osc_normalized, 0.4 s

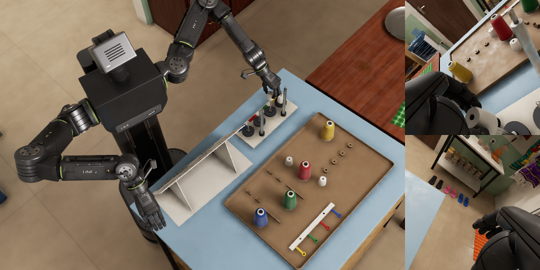R 535 -118 396, 0 0 -100, 100 0 0, 81, tips 13 -10 103, 18 89 104, 3 90 105, -11 90 102, -24 88 86. L 204 559 163, 0 1 -100, -93 -37 0, 22, tips 13 -20 104, 20 -55 105, 5 -55 105, -8 -36 47, -18 -35 43. Base. Camera 1179 -143 1763, -51 18 -84, 49 86 -11

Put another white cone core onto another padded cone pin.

[0.000, 0.000, 0.000, 0.000, 0.000, 0.000, -1.00, 0.000, 0.000, 0.000, 0.000, 0.000, 0.000, 0.000, 0.000, 0.000, 0.000, 0.000, 0.000, 0.000, 0.000, 0.000, 0.001, 0.004, -0.091, 0.013, -0.003, -0.001, 0.80, 0.000, 0.000, 0.000, 0.000, 0.000, 0.000, 0.000, 0.000, 0.000, 0.000, 0.000, 0.000, 0.000, 0.000, 0.000, 0.000, 0.000, 0.000]
